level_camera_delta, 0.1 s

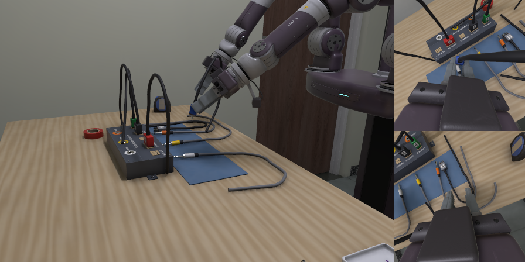R 11 234 1187, -57 81 -12, -11 7 99, 30. L 6 226 898, -77 64 -1, 23 30 92, 19. Camera 366, 0 31 95, 100 -1 0

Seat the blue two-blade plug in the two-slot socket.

R494501517506492509500 L447510517514463495481
